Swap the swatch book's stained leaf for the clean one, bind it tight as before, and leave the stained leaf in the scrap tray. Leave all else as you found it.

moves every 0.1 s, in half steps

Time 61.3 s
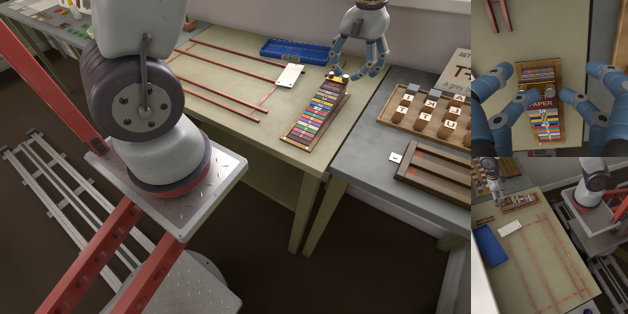C552 R568587383500600500567500426083t519451647i518550647m482519646r482480647e511456350

R509500484502614501500
R504500484502614501500
R501500482500614500500
R498502483500614500500
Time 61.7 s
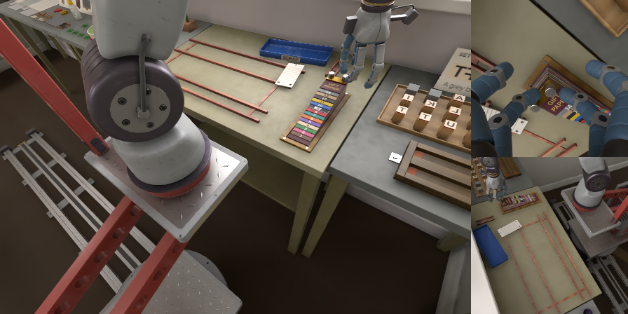C552 R569587380500600501501501400083t519451647i518550647m482519646r482480647e512456348

R495504484500612500500
R493508487500602500500
R492510491500586500500
R494508494500552500500
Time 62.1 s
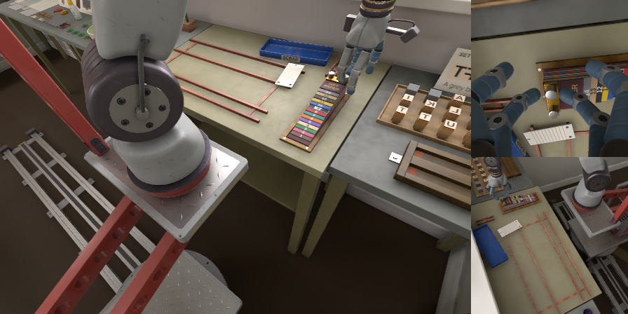C552 R568588377500600500432501427083t519451647i518550647m482519646r482480647e512456347

hold
hold
hold
Rm500492497r500508498
Rr500508497
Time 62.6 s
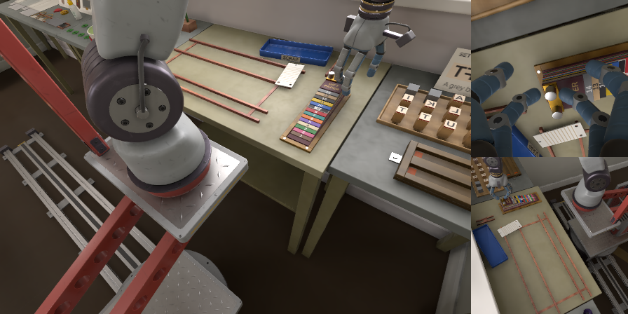C552 R568588376500600500422500438083t519451647i518550647m482518646r482482646e512456347

Rm500492497r500508497
Rm500492497r500508497
Rm500492497r500508497
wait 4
R502500504500468500500
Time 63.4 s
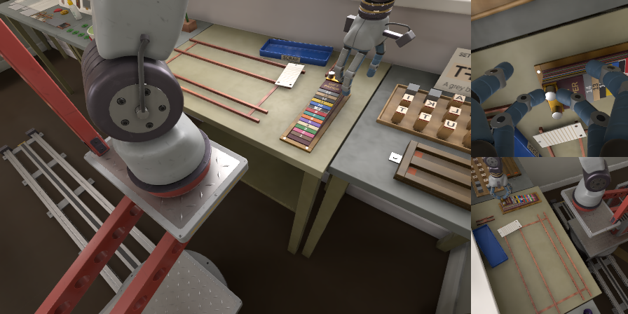C552 R568589376500600500422500437083t519451647i518550647m482515644r482488644e512456347

R507500508500432500500
R508500514500406500500
R507498516500394500500
R505500516500388500500
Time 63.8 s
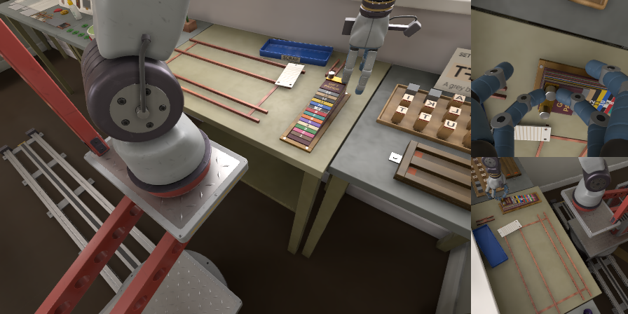C552 R569588379500600500471500404083t519451647i518550647m482515644r482488644e513457349

R500500516498386499500
R497500517498386499500
R494498515500386500500
R490500513500386500500
